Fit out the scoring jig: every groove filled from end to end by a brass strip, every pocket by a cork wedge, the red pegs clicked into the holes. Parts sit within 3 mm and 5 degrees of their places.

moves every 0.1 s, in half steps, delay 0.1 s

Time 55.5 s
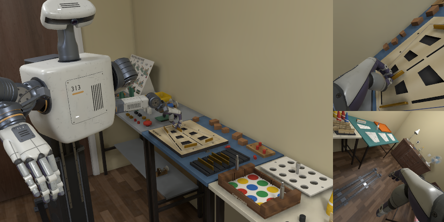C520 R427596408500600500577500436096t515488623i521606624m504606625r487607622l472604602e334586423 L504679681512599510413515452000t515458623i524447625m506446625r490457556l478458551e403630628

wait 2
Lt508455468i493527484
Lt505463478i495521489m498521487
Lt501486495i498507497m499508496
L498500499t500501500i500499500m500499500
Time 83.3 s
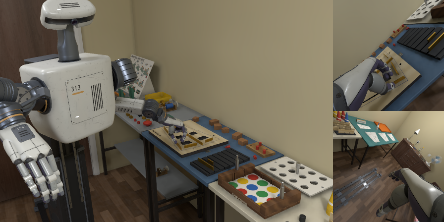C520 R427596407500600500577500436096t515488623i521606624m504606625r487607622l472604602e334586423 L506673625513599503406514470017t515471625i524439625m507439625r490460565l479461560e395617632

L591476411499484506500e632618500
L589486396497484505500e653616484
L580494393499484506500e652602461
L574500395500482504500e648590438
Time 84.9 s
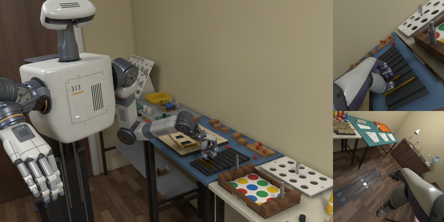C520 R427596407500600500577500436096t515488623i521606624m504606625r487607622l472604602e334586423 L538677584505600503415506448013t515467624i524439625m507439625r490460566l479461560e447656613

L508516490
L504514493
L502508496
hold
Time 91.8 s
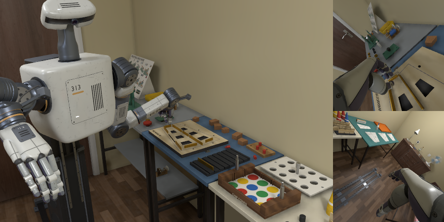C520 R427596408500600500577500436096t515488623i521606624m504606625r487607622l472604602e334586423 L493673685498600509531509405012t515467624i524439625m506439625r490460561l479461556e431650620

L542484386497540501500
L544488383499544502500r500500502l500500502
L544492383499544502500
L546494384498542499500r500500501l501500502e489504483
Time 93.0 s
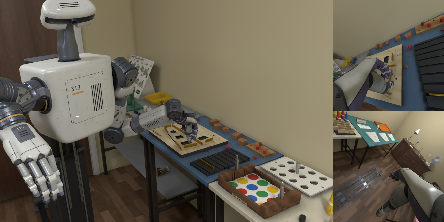C520 R427596407500600500577500436096t515488623i521606624m504606625r487607622l472604602e334586423 L521668610504600506443507418013t515467625i524439625m506439625r490460566l479461560e430653612

L544510387499542502500e562508504
L542510391499540502500e554518473
L536512406497534501500e546516475
L528516429498526499500
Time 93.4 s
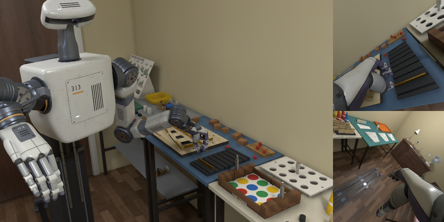C520 R427596407500600500577500436096t515488623i521606624m504606625r487607622l472604602e334586423 L530670586505600504421506439013t515467625i524439625m506439625r490460566l479461560e443654615

L517522457498516499500
L509526480500508500500
L502518492
L501506498
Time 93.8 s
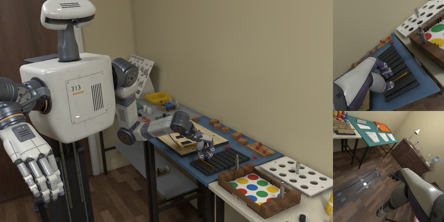C520 R427596408500600500577500436096t515488623i521606624m504606625r487607622l472604602e334586423 L533674578505600504415506448013t515467625i524439625m506439625r490460566l479461560e448656613

hold
hold
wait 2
L499508502
L499516502497498501500
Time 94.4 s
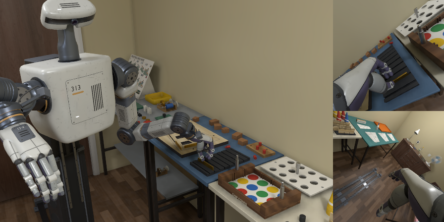C520 R427596407500600500577500436096t515488623i521606624m504606625r487607622l472604602e334586423 L533675578505600504415506448013t515467625i524439625m506439625r490460566l479461560e447656612

L500520500
L500518500
L500516500
L500514500
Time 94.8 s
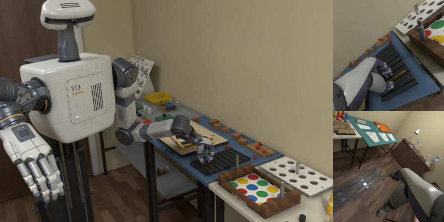C520 R427596407500600500577500436096t515488623i521606624m504606625r487607622l472604602e334586423 L533679578505600502415505447013t515467625i524439625m506439625r490460566l479461560e445656612

hold
hold
hold
L500500500t500494500i500505500m500504500
hold
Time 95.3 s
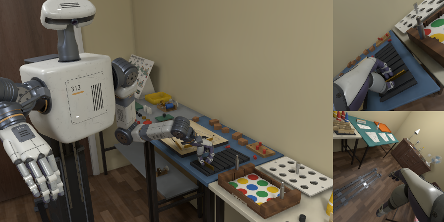C520 R427596407500600500577500436096t515488623i521606624m504606625r487607622l472604602e334586423 L533680578505600503415506447013t515467625i524439625m506439625r490460566l479461560e445656612

Lt500494500i500505500m500505500
Lt500494500i500506500m500505500
Lt500495500i500506500m500505500
Lt500498499i499501499m500502500
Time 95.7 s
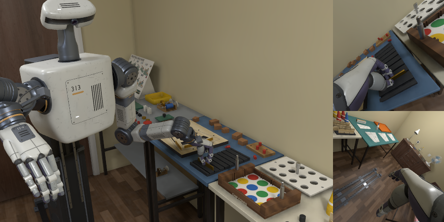C520 R427596407500600500577500436096t515488623i521606624m504606625r487607622l472604602e334586423 L533680578505600503415506447001t515461625i524445626m507445625r490460566l479461560e445656612

Lt502477490i497510495m499508495r500500499l500500499
Lt506458476i495519490m498517489r500500497l501500497
Lt509448462i493527485m498524483
Lt509450463r500500497
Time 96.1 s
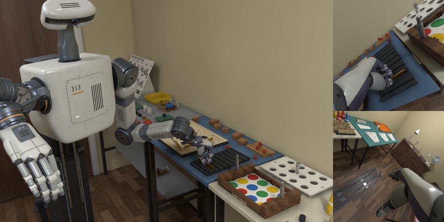C520 R427596407500600500577500436096t515488623i521606624m504606625r487607622l472604602e334586423 L533681578505600503415505447000t515458624i522446625m507446625r490460564l479461558e445656612

L500496500r500500497l501500497
L500490500t509452464
L500476500r500500497
L500462500i493527484r500500497l500500498
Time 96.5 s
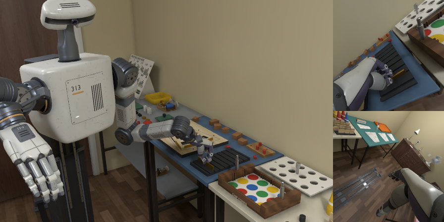C520 R427596407500600500577500436096t515488623i521606624m504606625r487607622l472604602e334586423 L533679578505600502415505447000t515458624i524446625m506445625r490460561l480461555e445656612

L493454521503502499500e508492523
L480456560503506499500
L469466593503510499500r500499498l500499498
L460478610503512499500
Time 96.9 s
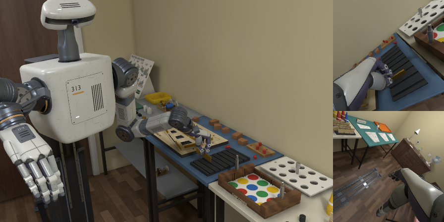C520 R427596407500600500577500436096t515488623i521606624m504606625r487607622l472604602e334586423 L530670586505600504414506450000t515458624i524446625m506445625r491461559l479461553e445654617

L454486616503510499500
L451490617504510497500t509452465r499499499l500499499e391412570
L444494618505510498500e383398559
L437496614505510498500e382390540
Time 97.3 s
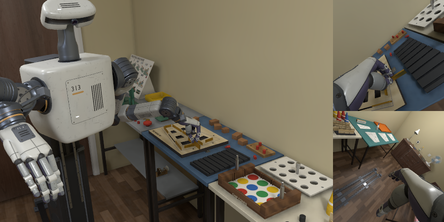C520 R427596407500600500577500436096t515488623i521606624m504606625r487607622l472604602e334586423 L521667611507600505410508457000t515458624i524446625m506445625r490459557l479459551e425639634

L432498611504510497500m498525483r500498499l500499500
L431502604504512497500e394406489
L433504600504512497500e406438459
L438508591503510499500e425476441
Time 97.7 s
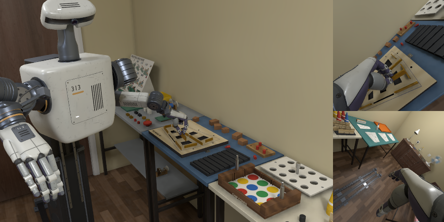C520 R427596408500600500577500436096t515488623i521606624m504606625r487607622l472604602e334586423 L507668635508599508407510465000t515458624i524446625m506446625r490458556l478458551e401616638

L447514580503508499500e449494444
L458518564502506496500e469498460
L473524545501504498500e484500480
L487532523502502501500e497504494
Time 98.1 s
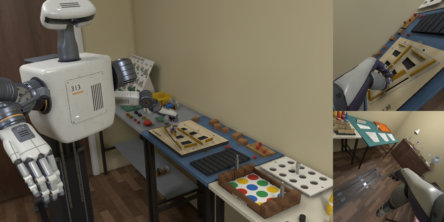C520 R427596407500600500577500436096t515488623i521606624m504606625r487607622l472604602e334586423 L497670651510599508405512470000t515458624i524446625m506446625r490457556l478458551e389612628

L498528504e504504502
Le502502501
hold
hold
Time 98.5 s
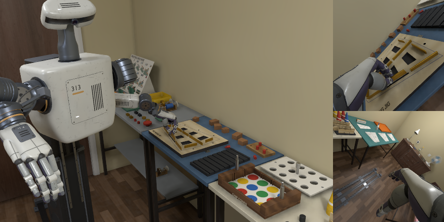C520 R427596407500600500577500436096t515488623i521606624m504606625r487607622l472604602e334586423 L496675652510599509405512471000t515458624i524446625m506446625r490457556l478458551e389613628

hold
L500504500499500502500
L498510499496498503500
L499512497496498503500
L501510498e503498506
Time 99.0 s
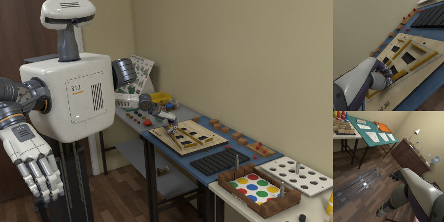C520 R427596407500600500577500436096t515488623i521606624m504606625r487607622l472604602e334586423 L496676652509599508405511470000t515458624i524446625m506446625r490457556l478458551e389613628

L501508498e502496508
L499506497e503498504
L499506497498500499500
L500506500494500499500
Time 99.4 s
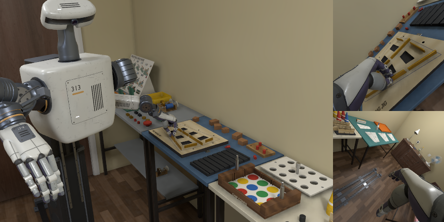C520 R427596408500600500577500436096t515488623i521606624m504606625r487607622l472604602e334586423 L496678652508599507405510470000t515458624i524446625m506446625r490457556l478458551e390613629

L499510502492500498500e501500503
L501510503494500499500e501506498
L499508502496500498500e501504498
L500502500
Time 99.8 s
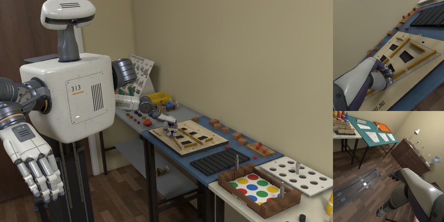C520 R427596408500600500577500436096t515488623i521606624m504606625r487607622l472604602e334586423 L496680652509600503405510469000t515458624i524446625m506446625r490457556l478458551e390613629

hold
hold
Lt506461477i495521489m498520488
Lt501486494i498508497m499507496
L498500499t500501500i500499500m500499500
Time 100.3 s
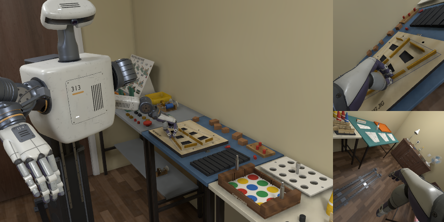C520 R427596407500600500577500436096t515488623i521606624m504606625r487607622l472604602e334586423 L496680652510600502405510469000t515458624i524446625m506445625r490457556l478458551e390613629

Lt500503500i500497500m500497500
Lt500504500i500495500m500495500
Lt500519499i500484499m500483499r500500503l501502502
Lt501530499i500476499m500476500r500501504l501503503
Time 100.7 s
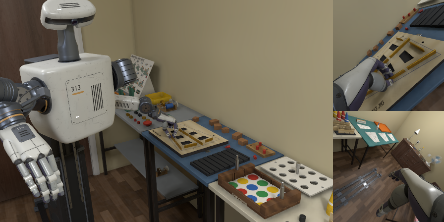C520 R427596407500600500577500436096t515488623i521606624m504606625r487607622l472604602e334586423 L496680652510600502405510469003t515460624i524442626m506442625r490457556l478458551e390613629

Lt501531498i500483499m500484500r500502507l500501504
Lt501525498i500493500m500494500r500501504l500501503
Lt500516498m500501500r500500504l500500502
Lt500508500r500500502l500500502
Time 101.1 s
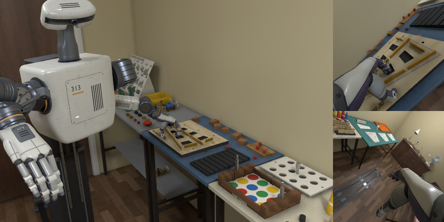C520 R427596407500600500577500436096t515488623i521606624m504606625r487607622l472604602e334586423 L496680652510600502405510469054t516491622i524422625m506422625r490459562l478461555e390613629

Lt499502500r500500502l500500502
Lt499498501r500500502
Lt499495501r500500502l500500502
Lt499493501
Lt499492501r500501501l501500502
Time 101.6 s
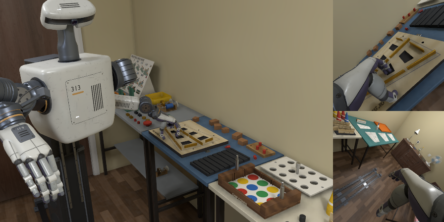C520 R427596407500600500577500436096t515488623i521606624m504606625r487607622l472604602e334586423 L495680652509600502405510469055t516493622i524423625m506423625r490459565l478461558e390613629

Lt499491500
Lt499491500
Lt499491500
Lt500493500
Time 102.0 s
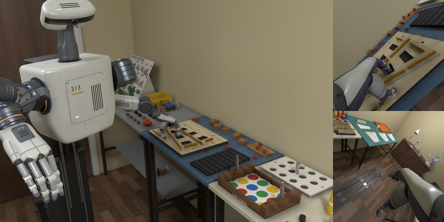C520 R427596407500600500577500436096t515488623i521606624m504606625r487607622l472604602e334586423 L495680652509600502405509469047t515486623i524423625m506423625r490460566l479461560e390613629

Lt500494500
L502502501
L502500501t500497501
L502494501
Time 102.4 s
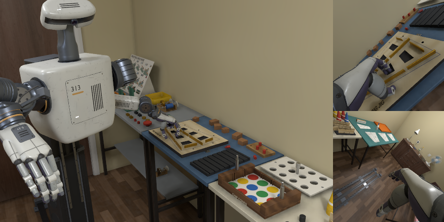C520 R427596407500600500577500436096t515488623i521606624m504606625r487607622l472604602e334586423 L495680652509600502405509469042t515480623i524423625m506423625r490460566l479461560e390613629

L504484502e498502495
L511468506500494500500t500503500e503504499
L525456514497486501500t500504500e515506515
L558460532494468499500t500504500e551556515
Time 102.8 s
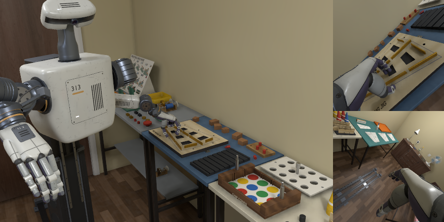C520 R427596407500600500577500436096t515488623i521606624m504606625r487607622l472604602e334586423 L496676652509600502406510468040t515479624i524423625m506423625r490460566l479461560e390613629

L589472549491450500500e592604512
L607484559489442499500e624610516
L608490562490440497500e637588521
L608494562491438495500e644572520
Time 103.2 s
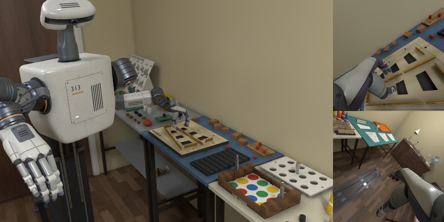C520 R427596407500600500577500436096t515488623i521606624m504606625r487607622l472604602e334586423 L512670661510600499420507440044t515482624i524423625m506423625r490460566l479461560e407629632

L604496560491438495500e649556516
L607500559492438493500e653540509
L609504560492438493500e654524503
L605510558495438493500e650510498
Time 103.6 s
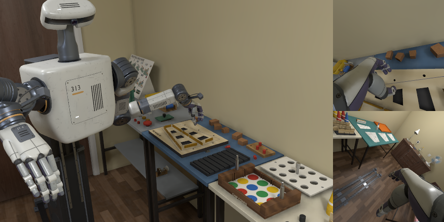C520 R427596407500600500577500436096t515488623i521606624m504606625r487607622l472604602e334586423 L532669672514599496450504414044t515482624i524423625m506423625r490460566l479461560e437641635

L600512555495442493500e642498496
L583516544497452494500e618490492
L563518535498462495500e590486490
L539526521500476496500e553490491
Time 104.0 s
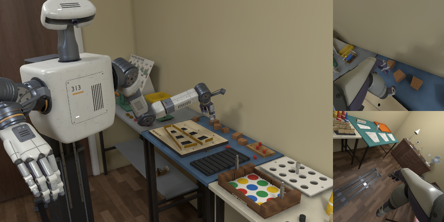C520 R427596407500600500577500436096t515488623i521606624m504606625r487607622l472604602e334586423 L556671684521598498494500400044t515482624i524423625m506423625r490460566l479461560e466641634

L519528511501488498500
L505520503
hold
hold
